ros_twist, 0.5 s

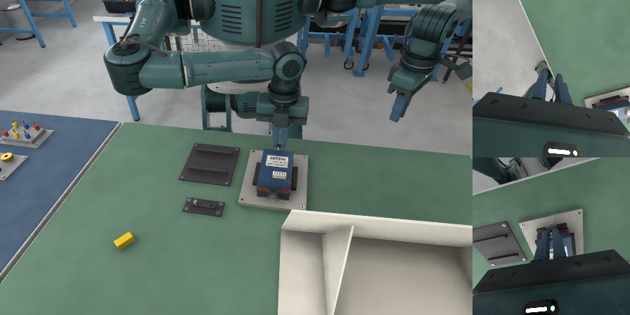R 348 32 915, 1 0 -100, 25 97 0, 8. L 334 315 967, 0 0 -100, 64 -77 0, 16. Base. Camera 910 -93 1400, -73 2 -68, 6 100 -3

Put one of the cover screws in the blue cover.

right_twist: {linear: {x: -0.001, y: 0.001, z: -0.032}, angular: {x: 0.00, y: 0.00, z: 0.00}}
right_gripper: {position: 0.000}
left_twist: {linear: {x: 0.000, y: 0.000, z: 0.000}, angular: {x: 0.00, y: 0.00, z: 0.00}}
left_gripper: {position: 0.016}
cmd_vel: {linear: {x: 0.000, y: 0.000}, angular: {z: 0.000}}
